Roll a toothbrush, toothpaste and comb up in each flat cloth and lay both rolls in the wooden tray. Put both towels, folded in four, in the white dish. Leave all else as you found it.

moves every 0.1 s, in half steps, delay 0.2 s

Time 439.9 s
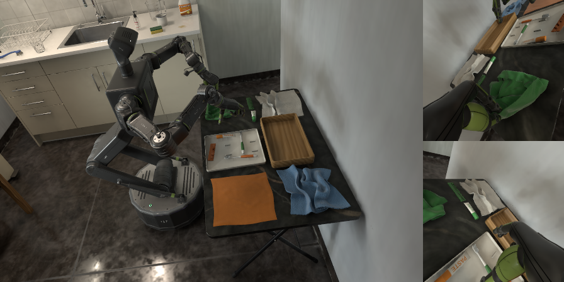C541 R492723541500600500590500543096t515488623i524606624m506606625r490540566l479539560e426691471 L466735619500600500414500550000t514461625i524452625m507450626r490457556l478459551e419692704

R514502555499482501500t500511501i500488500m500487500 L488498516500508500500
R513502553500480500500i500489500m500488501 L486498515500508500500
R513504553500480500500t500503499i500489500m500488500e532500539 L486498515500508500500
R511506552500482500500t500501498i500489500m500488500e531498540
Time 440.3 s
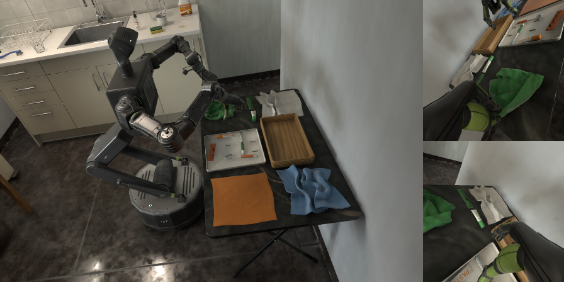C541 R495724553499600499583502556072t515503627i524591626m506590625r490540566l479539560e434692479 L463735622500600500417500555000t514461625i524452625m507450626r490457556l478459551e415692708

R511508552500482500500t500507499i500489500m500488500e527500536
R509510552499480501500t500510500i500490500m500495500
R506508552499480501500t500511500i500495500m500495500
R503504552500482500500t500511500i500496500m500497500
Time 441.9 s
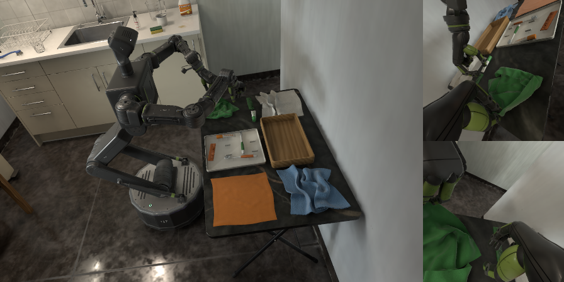C541 R499738604498600495542505590032t515523624i524571625m506570625r490540566l479539559e452697520 L462735624500600500418500557000t514461625i524452625m507450626r490457556l478459551e413691708

R497524503
R497526497
R498528496
R500528497
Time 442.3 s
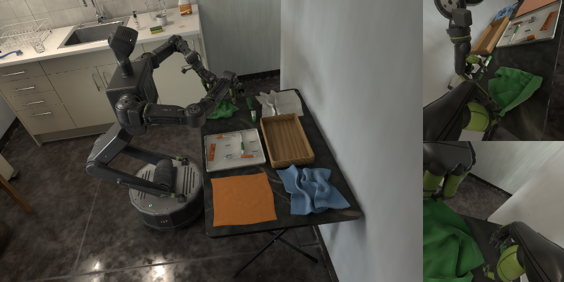C541 R498743606498600495537505593033t515523624i524571625m506571625r490540567l478539559e451701522 L462735624500600500418500557000t514461625i524452625m507450626r490457556l478459551e413691708

R499528499
R497528500
R499526499
R499516499
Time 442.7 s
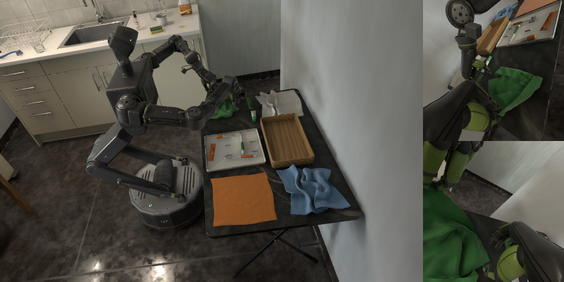C541 R498750606498600495537505593033t515523624i524571625m506571625r490540567l478539559e451705522 L462735624500600500418500557000t514461625i524452625m507450626r490457556l478459551e413691708

hold
hold
hold
hold
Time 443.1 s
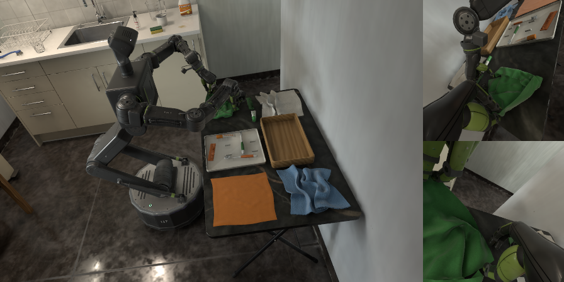C541 R498753606498600495537505593033t515523624i524571625m506571625r490540567l478539559e450706522 L462735624500600500418500557000t514461625i524452625m507450626r490457556l478459551e413691708

hold
R500496494 L498498496
hold
R498498496
hold
L499498499
hold
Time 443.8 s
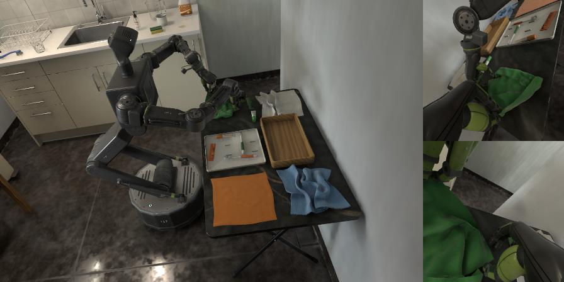C541 R499753606498600495537505593033t515523624i524571625m506571625r490540567l478539559e450706521 L462735623500600500418500557000t514461625i524452625m507450626r490457556l478459551e413691708

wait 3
R493488499506502497500i500501500m500501500
R489480500511506494500t501504500i500499500m500499500r500500499
R484486502510506495500t500502500i500498500m500498500
R482498505t501504500
R486506503t500499500
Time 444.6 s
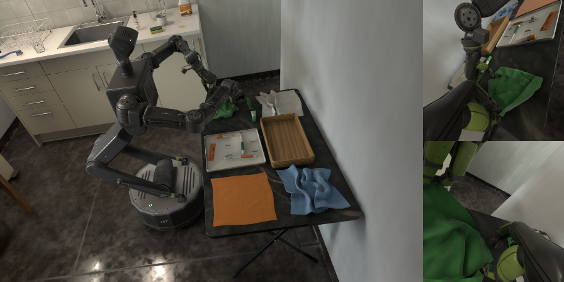C541 R497751606501600500540500592032t515524624i524571625m506571625r490540566l478539559e450707517 L462735623500600500418500557000t514461625i524452625m507450626r490457556l478459551e413691708

R494508500t500504500i500499500m500499500
R497510497t500498500i500501500m500501500e501500501
R498510496t500503500i500499500m500499500e501500501
R500506497t500498500i500500501m500500501e500500500
